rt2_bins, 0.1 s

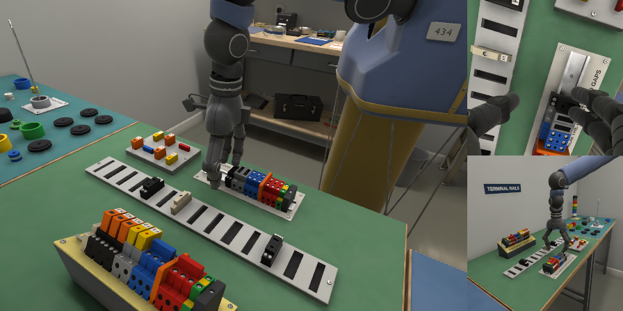R 532 -533 69, 0 0 -100, -99 10 0, 68, tips 0 -46 176, 15 45 178, -15 45 178. Camera 983 -429 418, -81 -15 -56, -21 98 5

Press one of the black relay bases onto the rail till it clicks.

0 128 128 125 128 128 128 141 128 128 128 128 128 128 128 128 128
